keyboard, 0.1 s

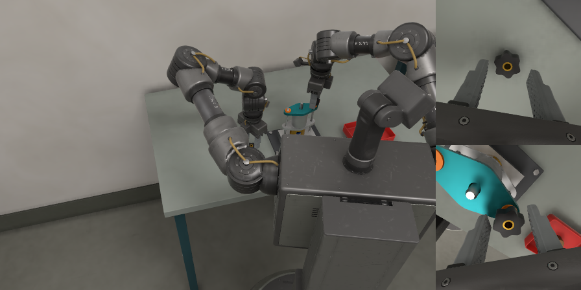R 310 975 1077, 0 100 0, 42 0 91, 46. L 87 1126 1025, 0 100 0, 63 0 -78, 48. Base. Camera 1172, -3 74 67, 100 4 0

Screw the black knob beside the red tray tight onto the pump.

R> q12
